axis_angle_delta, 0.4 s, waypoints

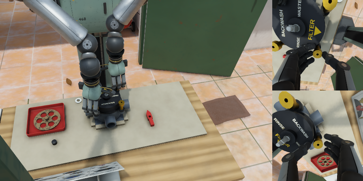R 550 -63 156, -1 -1 -100, 89 -45 -1, 37, tips 0 -29 145, 23 26 147, 0 26 147, -23 26 147. L 433 56 157, -1 0 -100, -99 -12 1, 22, tips 0 20 145, 23 -16 146, 0 -20 147, -23 -15 146. Base. Camera 1189 -75 930, -65 20 -73, 25 97 4

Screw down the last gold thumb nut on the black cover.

right position: 0.1 0.0 0.1; rotation: -0.03 0.05 -1.00 0.3; gripper: 2.8; thumb: 0.0 0.6 0.0; index: 0.0 -0.5 0.0; middle: 0.0 -0.5 0.0; ring: 0.0 -0.6 0.0
left position: 0.0 -0.1 0.0; rotation: -0.07 -0.09 0.99 0.3; gripper: 2.0; thumb: 0.0 -0.1 0.0; index: 0.0 0.0 0.0; middle: 0.0 0.1 0.0; ring: 0.0 0.0 0.0
base: 0.0 0.0 0.0
